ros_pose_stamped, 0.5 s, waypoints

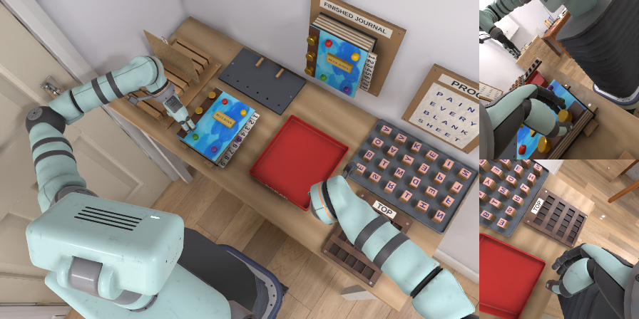R 392 -156 168, 28 65 -71, -28 -65 -70, 19, tips 12 24 104, 20 55 105, 5 56 105. L 421 286 66, 0 -1 -100, 19 98 -1, 24, tips 13 -21 104, 20 -57 105, 5 -58 105. Base. Camera 163 -223 1029, 24 29 -92, 54 -83 -12
right_pose: {position: {x: 0.3917, y: -0.1561, z: 0.1677}, orientation: {x: -0.906, y: 0.187, z: -0.078, w: 0.373}}
right_gripper: {position: 0.0193}
right_thumb: {thumb_x: 0.0125, thumb_y: 0.0236, thumb_z: 0.1042}
right_index: {index_x: 0.0200, index_y: 0.0555, index_z: 0.1052}
right_middle: {middle_x: 0.0054, middle_y: 0.0556, middle_z: 0.1052}
left_pose: {position: {x: 0.4212, y: 0.2857, z: 0.0658}, orientation: {x: 0.093, y: 0.996, z: -0.004, w: 0.001}}
left_gripper: {position: 0.0238}
left_thumb: {thumb_x: 0.0127, thumb_y: -0.0212, thumb_z: 0.1044}
left_index: {index_x: 0.0201, index_y: -0.0575, index_z: 0.1051}
left_middle: {middle_x: 0.0052, middle_y: -0.0578, middle_z: 0.1052}
base: {forward: 0.0000, left: 0.0000, turn_left: 0.000}

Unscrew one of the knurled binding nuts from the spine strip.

right_pose: {position: {x: 0.3911, y: -0.1563, z: 0.1679}, orientation: {x: -0.905, y: 0.187, z: -0.078, w: 0.373}}
right_gripper: {position: 0.0198}
right_thumb: {thumb_x: 0.0123, thumb_y: 0.0234, thumb_z: 0.1043}
right_index: {index_x: 0.0202, index_y: 0.0560, index_z: 0.1055}
right_middle: {middle_x: 0.0054, middle_y: 0.0558, middle_z: 0.1053}
left_pose: {position: {x: 0.4212, y: 0.2854, z: 0.0657}, orientation: {x: -0.091, y: 0.996, z: -0.001, w: 0.002}}
left_gripper: {position: 0.0003}
left_thumb: {thumb_x: 0.0160, thumb_y: -0.0527, thumb_z: 0.0920}
left_index: {index_x: 0.0177, index_y: -0.0410, index_z: 0.1001}
left_middle: {middle_x: 0.0043, middle_y: -0.0421, middle_z: 0.0989}
